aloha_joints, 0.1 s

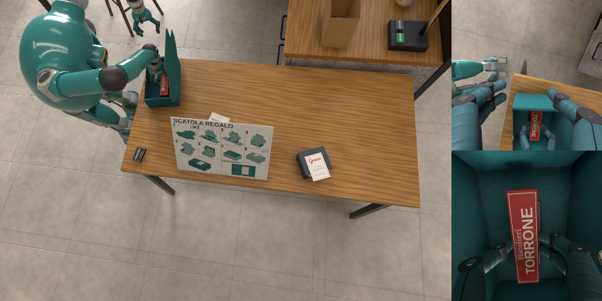R joints 126 42 -113 108 -75 56 80, 426 -51 40, -1 -2 -100, -100 -2 1, 36, tips 0 -29 145, 12 24 146, -12 25 146. L joints 122 74 -90 128 -73 79 79, 375 163 164, 0 0 -100, 100 2 0, 66, tips 0 42 146, 12 -41 147, -12 -41 147. Torso joints 438. Base. Camera 848 -910 1364, -8 33 -94, 100 -1 -8
[2.131, 1.290, -1.564, 2.237, -1.270, 1.372, 1.374, 0.52, 0.000, 0.042, 0.146, 0.012, -0.041, 0.147, -0.012, -0.041, 0.147, 2.203, 0.729, -1.973, 1.877, -1.305, 0.978, 1.398, 0.29, 0.000, -0.029, 0.145, 0.012, 0.024, 0.146, -0.012, 0.025, 0.146, 0.438, 0.000, 0.000, 0.000]

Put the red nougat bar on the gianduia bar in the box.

[2.130, 1.290, -1.564, 2.237, -1.271, 1.371, 1.374, 0.53, 0.000, 0.043, 0.146, 0.012, -0.040, 0.147, -0.012, -0.041, 0.147, 2.191, 0.722, -1.979, 1.873, -1.322, 0.966, 1.406, 0.17, 0.000, -0.016, 0.141, 0.012, 0.015, 0.144, -0.012, 0.016, 0.143, 0.438, 0.000, 0.000, 0.000]
